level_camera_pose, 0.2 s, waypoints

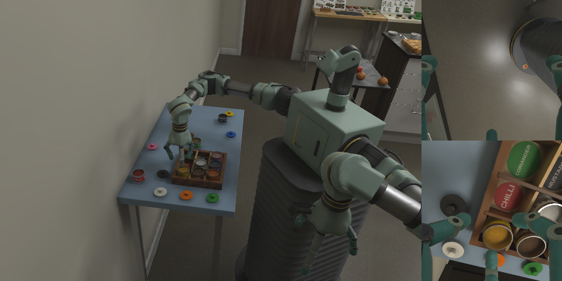R -94 821 1050, 0 100 -1, 95 0 -32, 60, tips 0 -39 146, 33 19 146, -33 19 146. L 292 644 494, 0 100 0, -39 0 92, 142, tips 0 82 147, 71 -41 147, -71 -41 147. Base. Camera 908, 2 57 82, 100 -4 0
R476705513500600499595500468060t500500500i500500500m500500500 L573661374500600500461500592142t500500500i500500500m500500500 B500500500

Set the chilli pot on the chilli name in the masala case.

R460707508498600499582501443061i501500500
